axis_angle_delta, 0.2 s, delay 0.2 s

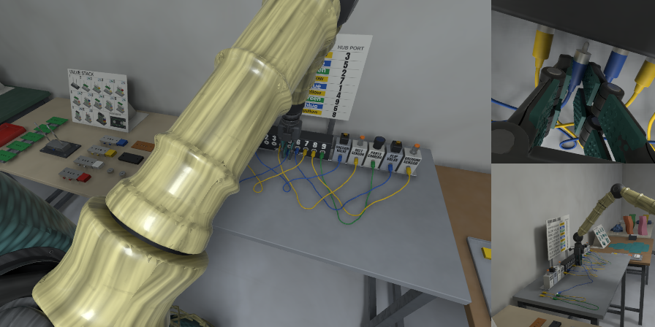R 830 -263 64, 0 0 -100, 2 -100 0, 14. Base. Camera 114 -407 722, 64 30 -70, 37 -93 -7

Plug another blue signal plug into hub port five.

position: 1.1 0.2 0.0; gripper: 0.0
base: 0.0 0.0 0.0
